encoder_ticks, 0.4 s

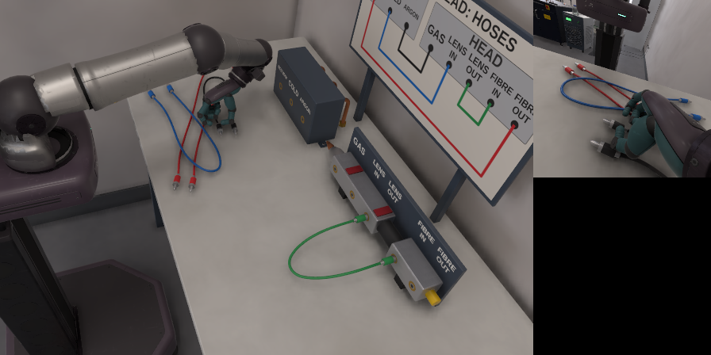R joints -8 83 42 50 150 -105 54, 482 181 11, -15 -37 -92, -99 12 11, 11, tips 19 30 105, 18 68 108, 7 44 74, -10 40 66, -22 39 59. Torso joints 747. Base. Camera 190 -749 874, 31 60 -74, 93 -36 9
1962,2993,2524,2619,3759,855,2665,11,19,30,105,18,68,108,7,44,74,-10,40,66,-22,39,59,747,0,0,2048

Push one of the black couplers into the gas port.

1971,2970,2516,2671,3732,932,2687,16,16,25,107,18,68,108,7,44,74,-10,40,65,-22,40,59,746,0,0,2048
